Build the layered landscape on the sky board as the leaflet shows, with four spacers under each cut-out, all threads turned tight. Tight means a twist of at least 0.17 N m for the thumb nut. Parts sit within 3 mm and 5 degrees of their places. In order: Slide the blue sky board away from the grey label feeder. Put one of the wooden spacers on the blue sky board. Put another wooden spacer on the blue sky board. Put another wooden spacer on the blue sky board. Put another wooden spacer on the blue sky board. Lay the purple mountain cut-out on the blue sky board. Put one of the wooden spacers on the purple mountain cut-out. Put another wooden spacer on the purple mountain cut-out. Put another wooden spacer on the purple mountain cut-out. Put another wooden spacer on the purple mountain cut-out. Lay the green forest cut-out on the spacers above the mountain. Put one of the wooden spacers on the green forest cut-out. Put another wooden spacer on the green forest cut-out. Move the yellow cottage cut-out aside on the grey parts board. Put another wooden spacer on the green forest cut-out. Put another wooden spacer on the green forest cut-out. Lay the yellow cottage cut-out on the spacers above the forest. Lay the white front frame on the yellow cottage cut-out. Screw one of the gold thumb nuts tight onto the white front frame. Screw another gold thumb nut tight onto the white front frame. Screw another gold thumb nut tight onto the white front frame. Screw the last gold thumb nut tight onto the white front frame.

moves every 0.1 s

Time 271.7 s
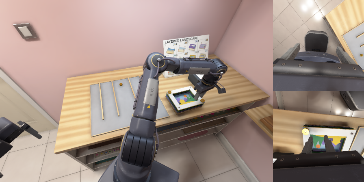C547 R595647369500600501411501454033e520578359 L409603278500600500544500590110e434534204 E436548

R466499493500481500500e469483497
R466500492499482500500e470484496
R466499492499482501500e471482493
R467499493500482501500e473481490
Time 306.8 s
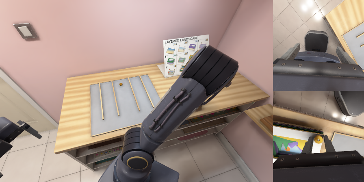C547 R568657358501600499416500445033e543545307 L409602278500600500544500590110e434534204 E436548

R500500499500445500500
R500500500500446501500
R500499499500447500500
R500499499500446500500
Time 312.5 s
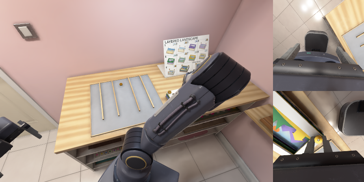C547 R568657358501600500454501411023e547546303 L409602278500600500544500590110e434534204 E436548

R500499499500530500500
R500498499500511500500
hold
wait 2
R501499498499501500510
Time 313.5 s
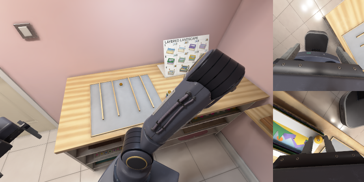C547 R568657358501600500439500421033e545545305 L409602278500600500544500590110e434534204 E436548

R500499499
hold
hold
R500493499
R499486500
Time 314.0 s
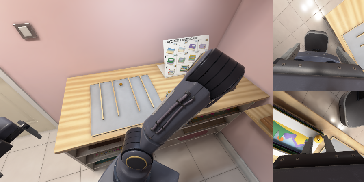C547 R568656358500600500439500421033e544545305 L409602278500600500544500590110e434534204 E436548

R495477502500499500500e487491495
R489474506500496500500
R481481511500491500500
R473491517500485500500
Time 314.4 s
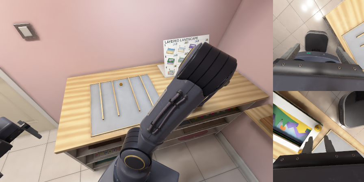C547 R562647362501600500447500415033e537541304 L409602278500600500544500590110e434534204 E436548

R468498520500482500500
R465499522500482500500
R464499522500482500500
R465499522500482500500
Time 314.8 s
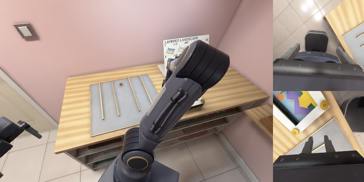C547 R547647372501600500473500404033e537542309 L409602278500600500544500590110e434534204 E436548

R466499521500483501500
R465499522500482501500
R465499522501482500500
R465499522501482500500
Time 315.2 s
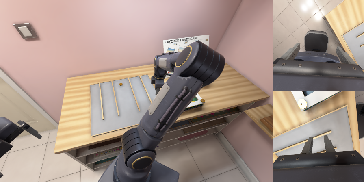C547 R533647381501600500496500400033e539546315 L409602278500600500544500590110e434534204 E436548

R465499522500482500500
R466500522500483500500
R465500523500483500500
R464499523501482500500
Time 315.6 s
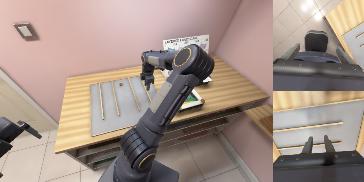C547 R516647393501600500526499403033e542553326 L409602278500600500544500590110e434534204 E436548

R465499522501482500500
R465499521500482501500
R466499521500483501500
R466499522501482500500
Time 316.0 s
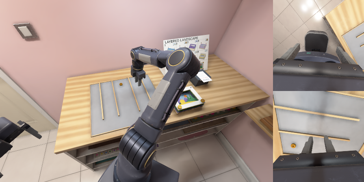C547 R503647401500600500548500412033e541562338 L409602278500600500544500590110e434534204 E436548

R464499522501482500500
R465499522500482500500
R466499522500482500500
R465499522501482500500
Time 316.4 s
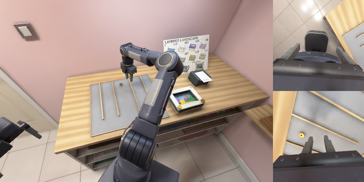C547 R485647413500600500573500431033e533572351 L409602278500600500544500590110e434534204 E436548

R468501520501482500500
R471505518501483500500
R475511516501485500500
R479517513500488500500
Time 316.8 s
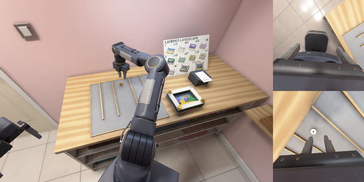C547 R473651421501600500587500451033e523581360 L409602278500600500544500590110e435534204 E436548

R485524509500493501500
R490529506
R495525502501500500500
R499517500
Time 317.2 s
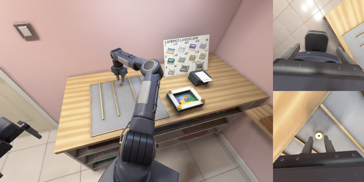C547 R469661424500600500589500454033e519589364 L409602278500600500544500590110e434534204 E436548

R500507499
hold
hold
R500502498
R501505497
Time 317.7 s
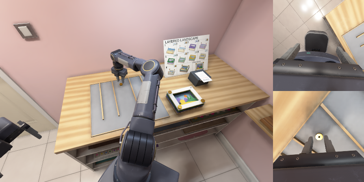C547 R469664424500600501589500454033e519591364 L409602278500600500544500590110e434534204 E436548

R501510496
R501512496
R501511498
R501508499500500501500
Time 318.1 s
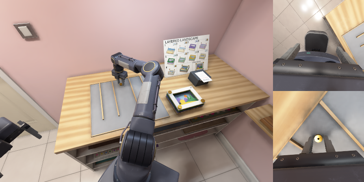C547 R469669423500600501589500454033e520593365 L409602278500600500544500590110e434534204 E436548

R500504499
hold
hold
R500498499500500500467
hold
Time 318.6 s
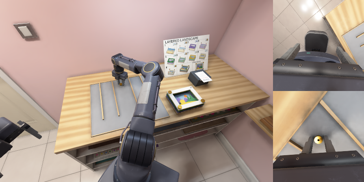C547 R469670423499600500589501454033e520594365 L409602278500600500544500590110e434534204 E436548

hold
R501499498
hold
hold
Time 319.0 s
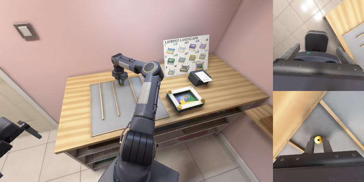C547 R469670423499600500589501454023e520593365 L409602278500600500544500590110e434534204 E436548

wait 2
R500493499
R500484499
R500469499
R503459499
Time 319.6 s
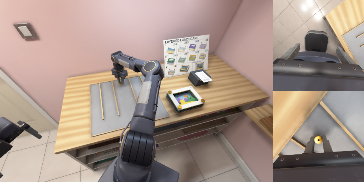C547 R469666423500600500589500454023e520590364 L409602278500600500544500590110e434534204 E436548

R512457497500498500500
R523463495500496500500
R530475494500490500500
R534486494500484500500
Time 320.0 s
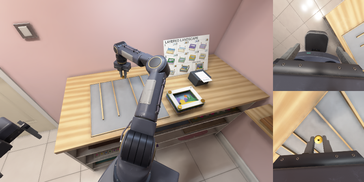C547 R476649422499600501591501459023e526582359 L409603278500600500544500590110e435534204 E436548

R539494493499482500500
R544497492499481500500
R546498491500482500500
R548499491500482500500
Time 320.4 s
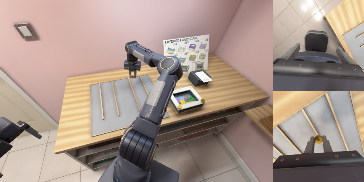C547 R494647419499600500599501486023e538579352 L409602278500600500544500590110e434534204 E436548

R548499491500482500500
R548499491500482499500
R548499491500481499500
R549499491500481500500
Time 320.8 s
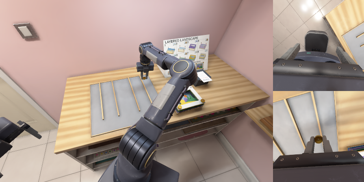C547 R517647415500600500599500517023e549577344 L409603278500600500544500590110e434534204 E436548

R548499492500482500500
R548499492500482500500
R549499491500481500500
R549499491500481500500
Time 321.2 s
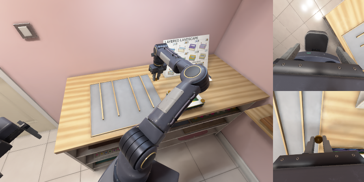C547 R538647412499600500590501544023e558579336 L409602278500600500544500590110e434534204 E436548

R548499491500481500500
R549500491500481499500
R548499492500482499500
R548499492500482500500
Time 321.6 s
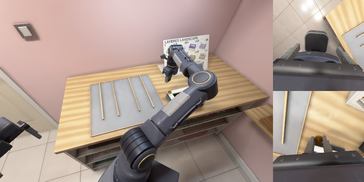C547 R559647408500600499574501567023e564581331 L409602278500600500544500590110e434534204 E436548

R549499491501481500500
R547499491501481500500
R547499492500482499500
R547499492500482499500
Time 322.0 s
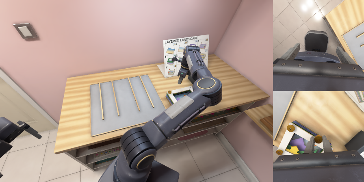C547 R580647405499600500553501585023e568586327 L409602278500600500544500590110e434534204 E436548

R544499492500483500500
R539499492500485500500
R529499495500488499500
R518499497500492499500
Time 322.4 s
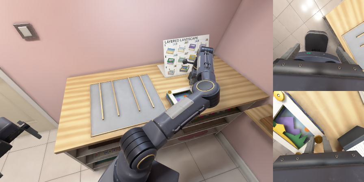C547 R597647402499600499533501595023e569591329 L409602278500600500544500590110e434534204 E436548

R509499498
hold
hold
hold
hold
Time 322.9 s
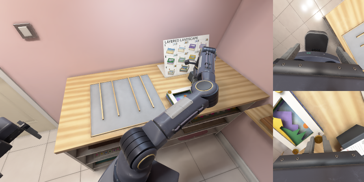C547 R599647402500600499530501595023e569592330 L409602278500600500544500590110e434534204 E436548

R499504499
R500509500501500500500
R501513500
R500513500
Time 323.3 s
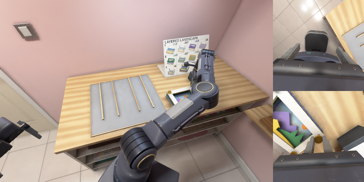C547 R599652402500600500530500595023e570593329 L409602278500600500544500590110e434534204 E436548

R500512500
R500510499
R499507499
R500504499
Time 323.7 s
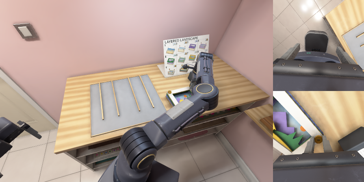C547 R599656402500600500530500596023e571595329 L409602278500600500544500590110e434534204 E436548

R500502499
hold
hold
R500501499500522500500
R500501499500545500500
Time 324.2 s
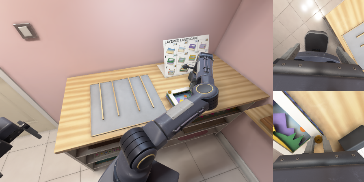C547 R599656402500600500541500591023e571595329 L409602278500600500544500590110e434534204 E436548

R500501499500555500500
R500501499500554500500
R500500499500555500500
R500500499500556500500
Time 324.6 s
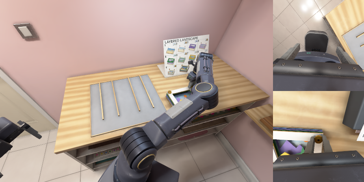C547 R599656402500600500594500533023e570594329 L409602278500600500544500590110e434534204 E436548

R500500499500556500500
R500500498500555500500
R500500498500556500500
R500500498500555500500
